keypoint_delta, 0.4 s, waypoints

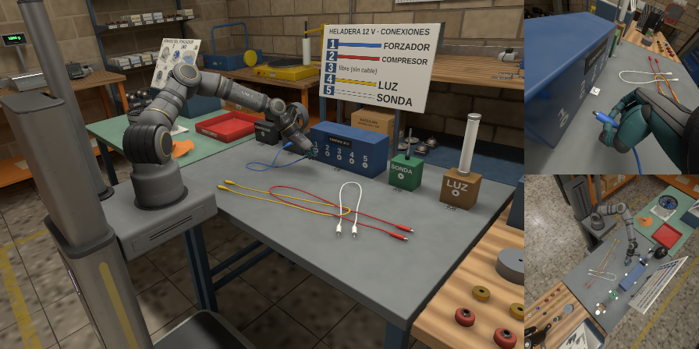R 126 530 1138, 24 91 34, 53 16 -83, 3, tips 15 27 91, 15 47 92, 6 38 53. Base. Camera 573, -4 46 89, 100 9 0

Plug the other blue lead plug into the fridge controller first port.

R502507516486497509484497520t501504498i501495497m500500501 B500500500
